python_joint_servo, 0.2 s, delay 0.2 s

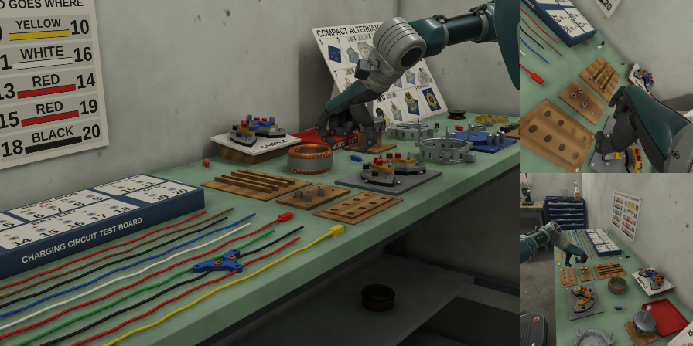R joints 70 57 -90 125 36 -72 70, 486 -145 92, 0 -8 -100, 100 10 -1, 34, tips 16 12 115, 16 78 109, 6 44 74, -10 40 66, -21 39 60. Torso joints 764. Base. Camera -178 815 368, 66 -71 -27, -74 -67 -4
arm.servo_j([1.228, 0.997, -1.574, 2.174, 0.620, -1.251, 1.219])
arm.gripper.move(0.034)
arm.move_thumb(0.016, 0.012, 0.115)
arm.move_index(0.016, 0.078, 0.109)
arm.move_middle(0.006, 0.044, 0.074)
arm.move_ring(-0.010, 0.040, 0.066)
arm.move_little(-0.021, 0.039, 0.060)
torso.move(0.764)
base.move(0.000, 0.000, 0.000)

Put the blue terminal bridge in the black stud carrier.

arm.servo_j([1.200, 0.706, -1.582, 2.157, 0.553, -1.473, 1.428])
arm.gripper.move(0.028)
arm.move_thumb(0.016, 0.018, 0.109)
arm.move_index(0.017, 0.074, 0.107)
arm.move_middle(0.006, 0.044, 0.073)
arm.move_ring(-0.009, 0.040, 0.066)
arm.move_little(-0.021, 0.039, 0.058)
